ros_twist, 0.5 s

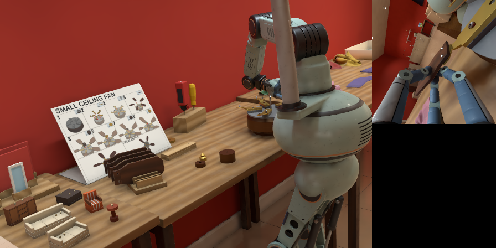R 226 -339 118, -98 2 -21, 21 -10 -97, 0, tips 0 -11 146, 5 4 145, -4 4 145. Base. Camera -780 1384 617, 68 -68 -29, -73 -68 -11

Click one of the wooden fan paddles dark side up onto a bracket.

twist: {linear: {x: 0.003, y: -0.001, z: -0.015}, angular: {x: 0.00, y: 0.00, z: 0.00}}
gripper: {position: 0.051}
thumb: {thumb_x: 0.000, thumb_y: 0.000, thumb_z: 0.000}
index: {index_x: 0.000, index_y: 0.000, index_z: 0.000}
middle: {middle_x: 0.000, middle_y: 0.000, middle_z: 0.000}
cmd_vel: {linear: {x: 0.000, y: 0.000}, angular: {z: 0.000}}
